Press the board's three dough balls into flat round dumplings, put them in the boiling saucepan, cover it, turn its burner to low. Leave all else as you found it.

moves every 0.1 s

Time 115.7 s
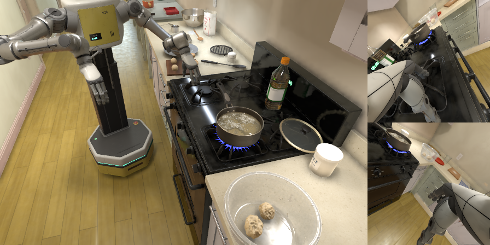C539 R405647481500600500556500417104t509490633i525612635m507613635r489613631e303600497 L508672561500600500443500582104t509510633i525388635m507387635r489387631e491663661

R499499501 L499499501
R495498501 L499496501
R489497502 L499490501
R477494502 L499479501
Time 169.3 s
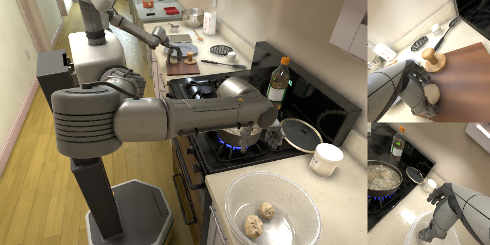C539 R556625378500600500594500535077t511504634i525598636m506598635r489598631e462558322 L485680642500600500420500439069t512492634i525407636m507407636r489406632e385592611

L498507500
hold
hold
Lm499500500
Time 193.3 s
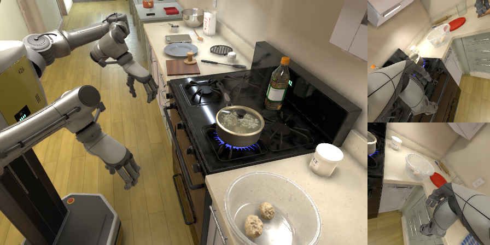C539 R454635356500600500587500451055t513515634i525587635m507586635r489588631e398571292 L455633454500600500408500540059t512487634i525412636m506411635r489410631e420592554

B470498478
B481498485
hold
hold
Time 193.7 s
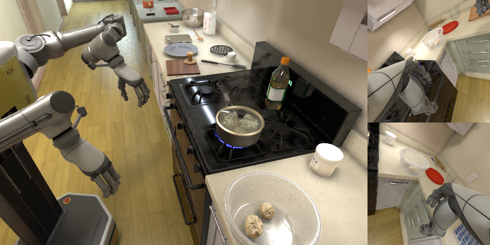C539 R444635351500600500585500448055t513515634i525587635m507586635r489588631e382571288 L450633449500600500410500543059t512487634i525412636m506411635r489410631e416592549

hold
hold
hold
hold
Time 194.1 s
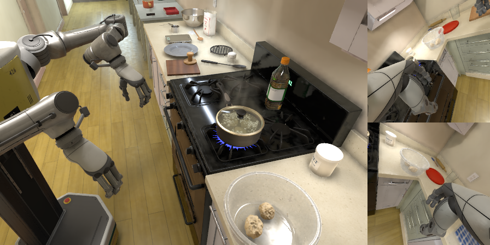C539 R445636351500600500585500448055t513515634i525587635m507586635r489588631e383571288 L450634449500600500410500543059t512487634i525412636m506411635r489410631e417592549

hold
hold
hold
L502502499501504500500t501495500i500503500m500503500r500503500
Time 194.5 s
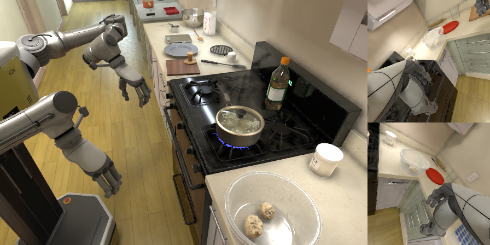C539 R445636351500600500585500448055t513515634i525587635m507586635r489588631e383571288 L450634449500600500410500543059t512487634i525412636m506411635r489411631e416592549

L504505497501510499500t501493500i500505500m500505500r500505500
L508512494502518498500i500505500m500505500
L512517492503525498500t501495500i500505500m500505500r500505500
L515519491504528498500t500501500i500501500m500502500r500505500
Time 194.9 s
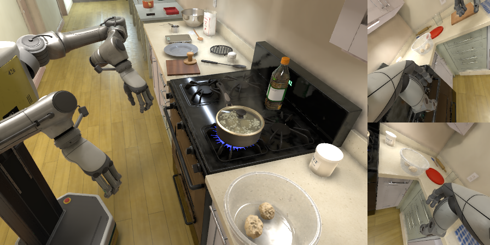C539 R445635351500600500585500448055t513515634i525587635m507586635r489588631e382571288 L455639446502600504425499567046t514479634i525418636m506417635r489417631e417594549

L515518491505527497500t500493498i499505499m500503499
R499499500 L516520489507528495500t500499500i500502500m500502500r500501500
L516523487509531493500t500496500i500503500m500502500r500501500
L518526486511532491500t500489498i500507499m500504499
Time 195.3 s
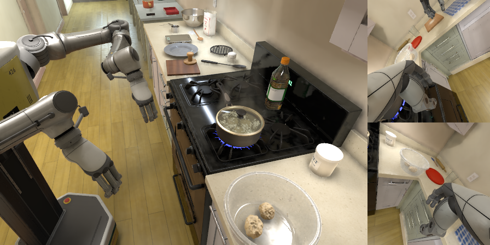C539 R445635351500600500585500448055t513515634i525587635m507586635r489588631e382571288 L462648442512598513459494591040t514476634i525421635m506420635r489419631e420597545

L518527485513532489500t500499500i500501500m500501500
L517526486515531488500t499504500i500498500e519501472
L516526486516530488500
L516525486518528487500
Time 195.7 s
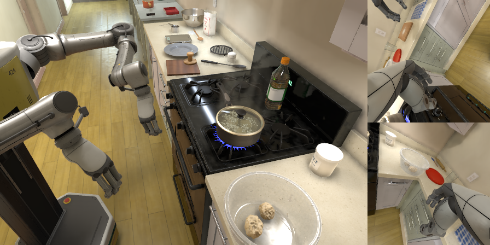C539 R445636351500600500585500448055t513515634i525587635m507586635r489588631e382571288 L471660436535591523498476597041t514477634i525420635m506421635r489420631e428598534

L515527486520527486500
L514526487521525485500
L513525487521523485500
L513526487523522485500
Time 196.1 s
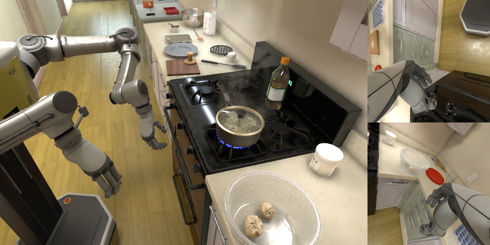C539 R445636351500600500585500448055t513515634i525587635m507586635r489588631e382571288 L478670431562572531522446581042t514478634i525420635m506420635r489420631e435600520

L513527487525521484500
L512527488526519483500
L512527488526517483500
L512527488527516482500e507512447
